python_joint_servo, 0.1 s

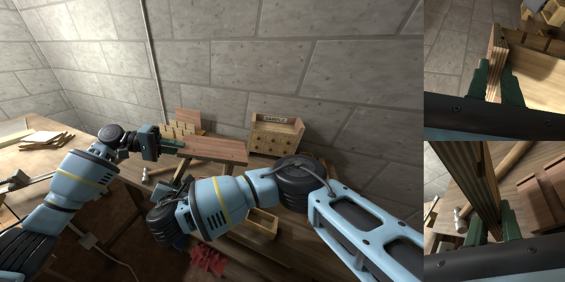R joints 108 -2 -107 94 15 -87 -45, 558 104 906, 90 9 -42, -12 -89 -45, 18. L joints 80 25 -33 78 121 -78 27, 565 66 1058, -15 -98 -13, 2 13 -99, 18. Torso joints 408. Base. Head -4 35. Camera 201 -7 1332, 82 -6 -57, -7 -100 0
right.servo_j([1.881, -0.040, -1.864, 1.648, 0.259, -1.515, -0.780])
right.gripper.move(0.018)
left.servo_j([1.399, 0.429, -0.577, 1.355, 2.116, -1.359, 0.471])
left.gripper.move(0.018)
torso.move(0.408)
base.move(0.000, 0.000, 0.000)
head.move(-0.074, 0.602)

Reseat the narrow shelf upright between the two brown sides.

right.servo_j([1.866, -0.045, -1.843, 1.639, 0.218, -1.497, -0.727])
right.gripper.move(0.000)
left.servo_j([1.399, 0.430, -0.578, 1.354, 2.115, -1.361, 0.471])
left.gripper.move(0.000)
head.move(-0.071, 0.602)
